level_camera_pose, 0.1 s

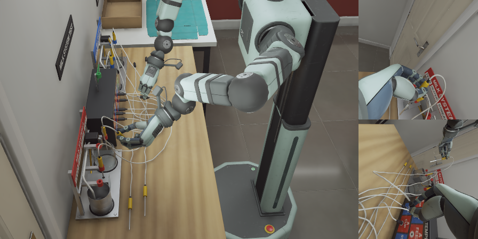R -119 882 1074, -33 94 -4, -23 -12 -97, 0, tips 12 29 104, 14 47 106, 6 37 55, -8 32 49. L -157 766 754, -96 23 13, 4 -37 93, 7, tips 14 -28 104, 21 -49 106, 5 -48 105, -9 -36 47. Base. Camera 1039, 1 68 73, 100 -1 0
R470720518467594496477488403000t500500500i500500500m500500500r500500500 L461691439404523513504463593007t500500500i500500500m500500500r500500500 B500500500

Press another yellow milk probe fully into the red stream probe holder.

R468723510466594496489492401000t503518493i503482491 L456689438401515503496454589000t502482493i498509497m499510495
